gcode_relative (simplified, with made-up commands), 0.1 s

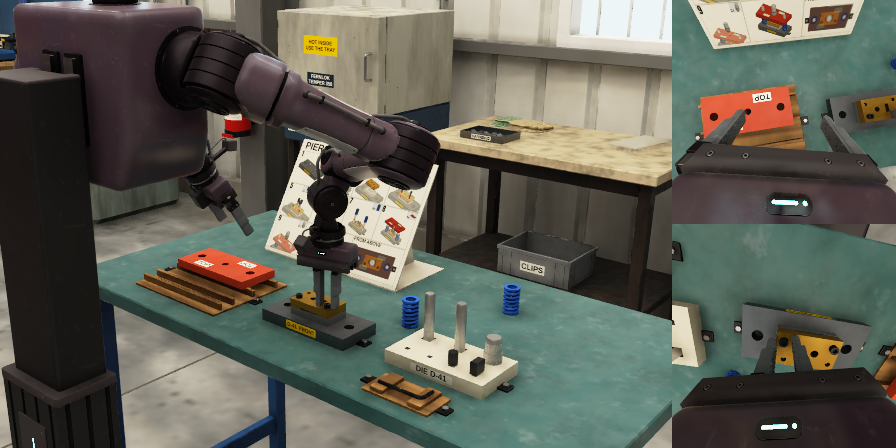R 389 -152 73, 0 0 -100, -24 97 0, 22. L 412 135 169, 49 -13 -86, -25 -97 0, 110. Base. Camera -762 -1142 724, 73 61 -31, 64 -76 0

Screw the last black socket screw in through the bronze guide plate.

T1 G91 G1 X-0.3 Y-1.3 Z5.3 A-0.4 B-0.2 C0.6 S26.8
